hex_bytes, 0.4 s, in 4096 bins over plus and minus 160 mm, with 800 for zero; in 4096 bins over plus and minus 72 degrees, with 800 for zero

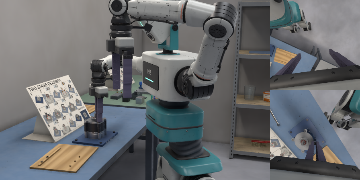R -175 484 1683, -1 100 0, 46 0 -89, 9. L -42 224 1119, 0 100 0, 28 0 -96, 128. Base. Camera 1450, 0 20 98, 100 0 0

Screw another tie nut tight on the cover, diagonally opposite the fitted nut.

8037F77FF802801BC5FFA800800800800800800000800800800
